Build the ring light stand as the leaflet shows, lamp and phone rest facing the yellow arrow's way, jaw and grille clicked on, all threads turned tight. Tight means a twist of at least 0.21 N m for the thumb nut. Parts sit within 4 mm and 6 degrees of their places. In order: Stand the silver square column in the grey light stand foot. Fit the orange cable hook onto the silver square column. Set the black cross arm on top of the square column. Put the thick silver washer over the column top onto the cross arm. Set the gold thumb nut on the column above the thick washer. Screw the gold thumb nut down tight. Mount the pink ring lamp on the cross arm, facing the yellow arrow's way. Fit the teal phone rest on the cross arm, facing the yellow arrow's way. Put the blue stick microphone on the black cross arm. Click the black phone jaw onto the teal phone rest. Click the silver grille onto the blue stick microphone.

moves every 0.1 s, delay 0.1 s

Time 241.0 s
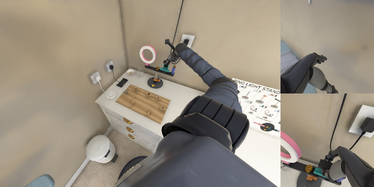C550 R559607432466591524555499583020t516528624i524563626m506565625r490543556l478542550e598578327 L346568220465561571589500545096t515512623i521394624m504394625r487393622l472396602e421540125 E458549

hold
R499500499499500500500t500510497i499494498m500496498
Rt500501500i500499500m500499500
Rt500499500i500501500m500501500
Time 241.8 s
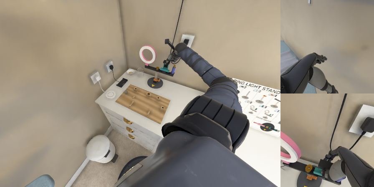C550 R559607431465591523555499583027t515525625i524567626m507568625r490543556l478542550e598578328 L346568220465561571589500545096t515512623i521394624m504394625r487393622l472396602e421540125 E458549

Rt500497500i499504499m500503500r500497505l501498506
Rr500499506l501499504
hold
R501497499r500500504l501499503
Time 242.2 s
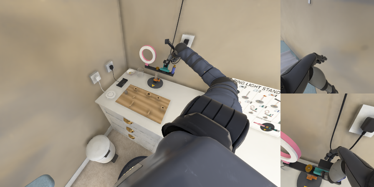C550 R559607431466591523555499583037t515521625i524573625m507573625r490540561l478540556e598578327 L346568220465561571589500545096t515512623i521394624m504394625r487393622l472396602e421540125 E458549

R502492498r500500502
R501483497t500497500i500503500m500503500r500500502
R497471494500498499500r500500501l500500502
R485469491500496499500
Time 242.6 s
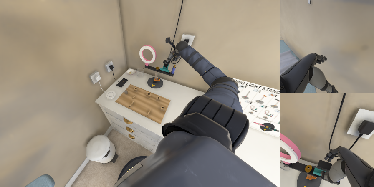C550 R560605431465591523555499583038t515521625i524573625m507573625r490540565l479539558e598577327 L346568220465561571589500545096t515512623i521394624m504394625r487393622l472396602e421540125 E458549

R468480487499494500500l500500501
R456491484499493500500t500499500e499484507
R452498484499493500500e499479508
R452502484500493500500
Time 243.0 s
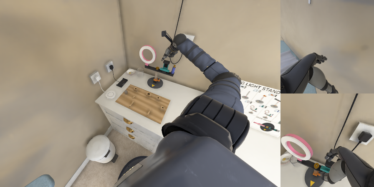C550 R550594426465591521549499587043t515518625i524576625m507576625r490540566l479539560e598571330 L346568220465561571589500545096t515512623i521394624m504394625r487393622l472396602e421540125 E458549

R454505484500493500500
R457511485499494501500
R459520486499494501500
R460529487500493500500
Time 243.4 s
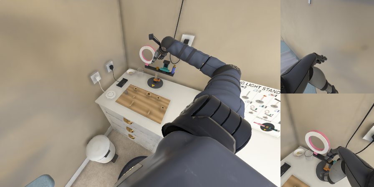C550 R527597418463592516539500592044t515517625i524576625m507576625r490540566l479539560e595567334 L346568220465561571589500545096t515512623i521394624m504394625r487393622l472396602e421540125 E458549

R463534488500492500500
R465536488500491500500
R467536488500491500500
R468537489500492500500
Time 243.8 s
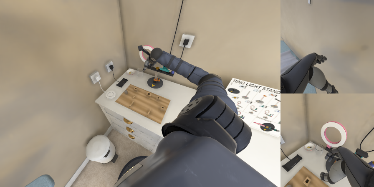C550 R510611412462592511528500596044t515517625i524576625m507576625r490540566l479539560e587581336 L346568220465561571589500545096t515512623i521394624m504394625r487393622l472396602e421540125 E458549

R468538489500492500500
R468539489500493500500
R468539489500493500500
R468538489500493500500
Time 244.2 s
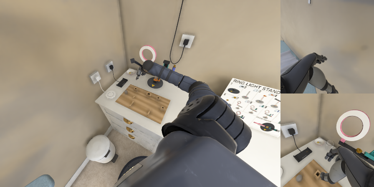C550 R497626408461592507517500599044t515517625i524576625m507576625r490540566l479539560e578593335 L346568220465561571589500545096t515512623i521394624m504394625r487393622l472396602e421540125 E458549

R469538489500493500500
R470538490500494500500e478517496
R473536492500495500500
R479531494500496500500
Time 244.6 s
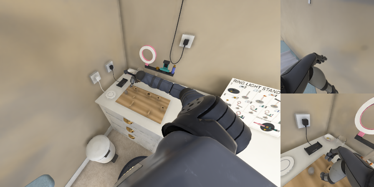C550 R481645402461592502505501600044t515517625i524576625m507576625r490540566l479539560e568602334 L346568220465561571589500545096t515512623i521394624m504394625r487393622l472396602e421540125 E458549

R487522497
R493512500
R498505500
hold
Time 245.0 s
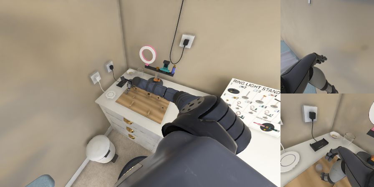C550 R475656401461592500502501600044t515517625i524576625m507576625r490540566l479539560e561607332 L346569220465561571589500545096t515512623i521394624m504394625r487393622l472396602e422540125 E458549

hold
hold
hold
R498505500t500502500m500499500
R496511500500500501500t500508499i500497500m500496499r500500499l500500499
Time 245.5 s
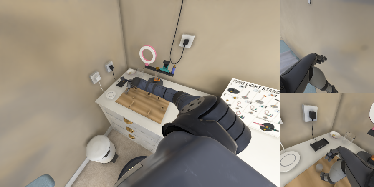C550 R474656401461592500502501600044t515517625i524576625m507576625r490540566l479539560e561607332 L346569220465561571589500545096t515512623i521394624m504394625r487393622l472396602e421540125 E458549

R494516501t500503500m500498500r500500501l501500500
R492519501500500501500t500507499i500496500m500496499r500500499l500500499
R492518500t500498500i500499500m500500501r500500501l500500501
R494515500
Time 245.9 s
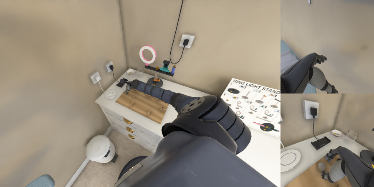C550 R472663401460592500502501600035t515522624i524573625m507573625r490540566l479539559e557610331 L346569220465561571589500545096t515512623i521394624m504394625r487393622l472396602e421540125 E458549

R495512500i500501500m500501500
R496509500
R498505500
hold
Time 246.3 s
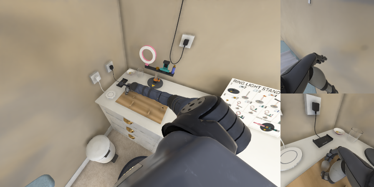C550 R469668401460592500502501600037t515521624i524573625m507573625r490540567l478539560e553612329 L346569220465561571589500545096t515512623i521394624m504394625r487393622l472396602e421540125 E458549

hold
Rt500504500i500496500m500496500
Rt500505500i500495500
Rm500496500
Rt500504500i500495500m500496500
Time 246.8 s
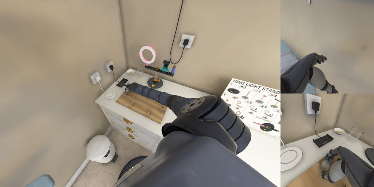C550 R469669401460592500502501600032t515523624i524570625m507570625r490540567l478539560e553612329 L346569220465561571589500545096t515512623i521394624m504394625r487393622l472396602e421540125 E458549

Rt500503500i500495500m500496500
Rt500503500i500495500m500496500
Rt500499500i500501500m500495500
Rt500504499i500498499m500499499r500500499l500500499
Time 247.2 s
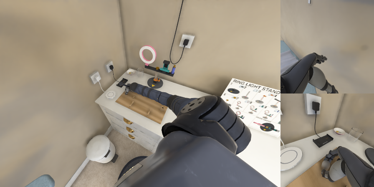C550 R469669401460592500502501600025t515526624i524566626m507566625r490540567l478539560e553612329 L346569220465561571589500545096t515512623i521394624m504394625r487393622l472396602e421540125 E458549

Rt501514497i499493498m499496498r500500497l501500497
Rt501518496i499491498m499495498
Rt501515496r500500497l501501497
R500497500t502515496i499490498m500493498r500500497l501500497
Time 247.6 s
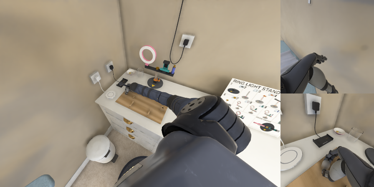C550 R469669401460592500502501600022t515528624i524566625m506565625r490540565l479539558e553612329 L346569220465561571589500545096t515512623i521394624m504394625r487393622l472396602e421540125 E458549

R500493501i498490497r500500497l501500498
R500487501r500500497l500500498
R501483500r500500497l500500498
R501486500
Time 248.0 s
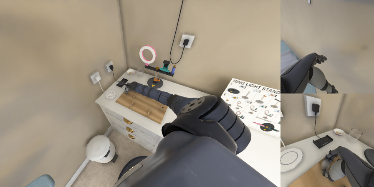C550 R469666401460591500502501600021t515528624i524565626m506564625r490540561l479539555e554611330 L346569220465561571589500545096t515512623i521394624m504394625r487393622l472396602e421540125 E458549

R500491500i499490497r500501497l500501498
hold
R500499500t502517495
Ri498489497r500501499l500501499
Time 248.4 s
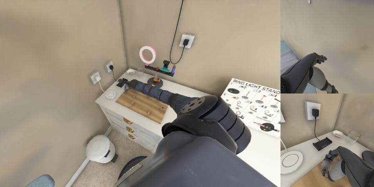C550 R469661401460591500502500600021t515528624i524565625m506564625r490541557l479540552e555610331 L346569220465561571589500545096t515512623i521394624m504394625r487393622l472396602e421540125 E458549

Rm500493497
Rt502518495r499501499l500501499
Rr499501499
R502497500t502519494i498488496m500492497
R505491501500501500500r500501499
R512482503500502500500t502520494e514491505
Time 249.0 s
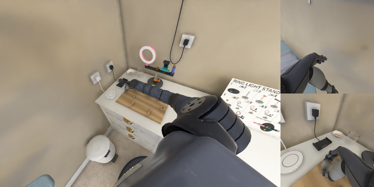C550 R469661401460592500502501600021t515528624i524565626m506564625r490542556l478542551e556610331 L346569220465561571589500545096t515512623i521394624m504394625r487393622l472396602e421540125 E458549

R522472504501503499500r500501500
R530464505501504499500t502521493i498488496
R533460506500505500500i498487496m500491496
R534459507500506500500
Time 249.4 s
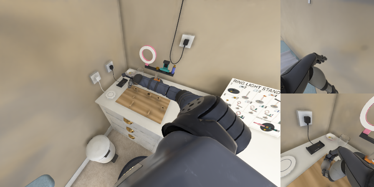C550 R480647403461592504508499600021t515528624i524565625m506564625r490543556l478542551e564605333 L346569220465561571589500545096t515512623i521394624m504394625r487393622l472396602e421540125 E458549

R535459506500506499500
R535459506500505499500e528472505
R534459507500505499500e527470505
R534458507500505499500
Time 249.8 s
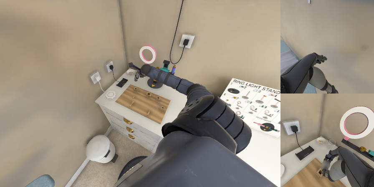C550 R496629406462592508517499599021t515528624i524565625m507564625r490543556l478542551e577594334 L346569220465561571589500545096t515512623i521394624m504394625r487393622l472396602e421540125 E458549

R535459507500505499500
R536459507501506499500
R536460506501507499500
R535464506500506499500
